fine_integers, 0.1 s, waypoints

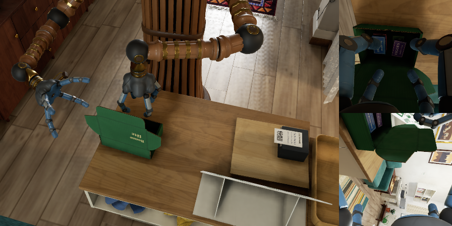R 749 -263 1025, 37 90 -24, 72 -11 69, 195, tips 0 -137 159, 138 0 162, 0 137 162, -138 0 161. L 686 4 1053, 1 -3 -100, -66 75 -3, 87, tips 0 53 179, 53 0 179, 0 -53 179, -54 0 179. Base. Camera 1537 283 2119, -61 -11 -78, -19 98 1
74873,-26335,102479,-12714,-19186,-17613,19540,0,-13663,15895,13775,30,16195,20,13699,16216,-13829,2,16147,68605,439,105347,11005,-29353,496,8657,0,5289,17862,5289,7,17891,0,-5328,17871,-5357,-28,17857,0,0,0

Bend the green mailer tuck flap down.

74880,-26225,102511,-12724,-19200,-17603,19540,0,-13662,15910,13710,25,16247,12,13791,16136,-13809,2,16191,69586,630,108847,16525,-25395,2764,8697,0,5231,17871,5213,-9,17821,-10,-5363,17879,-5376,-56,17859,13,-20,1
